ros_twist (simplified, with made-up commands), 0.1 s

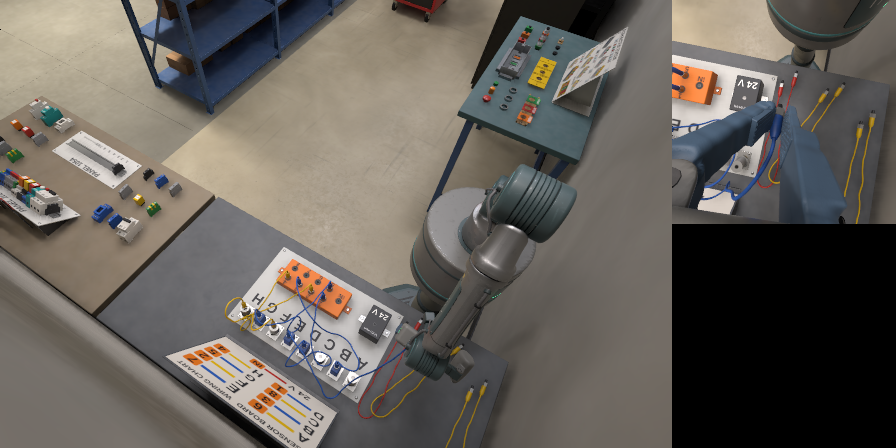R 258 -312 220, -38 25 -89, 75 65 -14, 12. Base. Camera 493 -655 1254, -52 18 -84, 25 97 5

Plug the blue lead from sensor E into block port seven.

twist: {linear: {x: -0.012, y: -0.089, z: 0.129}, angular: {x: -0.58, y: -0.18, z: 0.27}}
gripper: {position: 0.000}
cmd_vel: {linear: {x: 0.000, y: 0.000}, angular: {z: 0.00}}
